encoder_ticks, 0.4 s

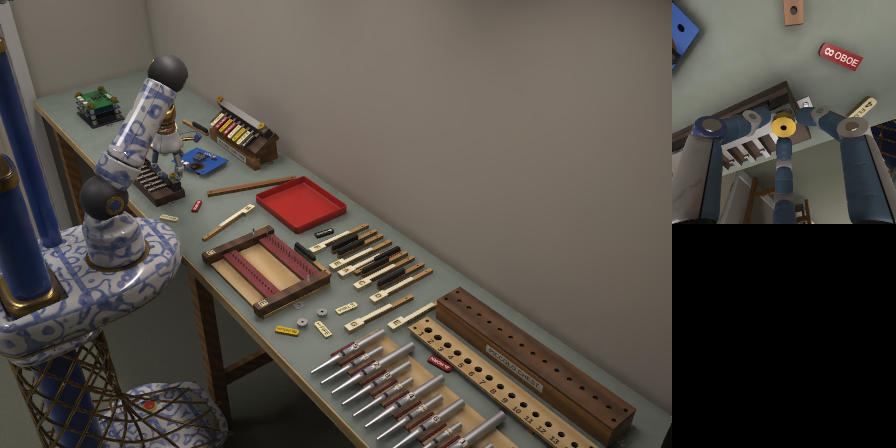R joints -7 42 52 108 -41 52 -136, 362 324 87, -1 0 -100, -81 -58 0, 31, tips 0 -24 146, 20 11 146, -21 12 146. Torso joints 579. Base. Camera -303 -1464 1153, 48 67 -57, 81 -59 -2
1964,2521,2644,3277,1577,2638,506,31,0,-24,146,20,11,146,-21,12,146,579,0,0,2048

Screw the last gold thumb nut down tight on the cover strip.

1946,2509,2618,3277,1599,2624,605,23,0,-20,146,16,9,146,-18,10,146,579,0,0,2048
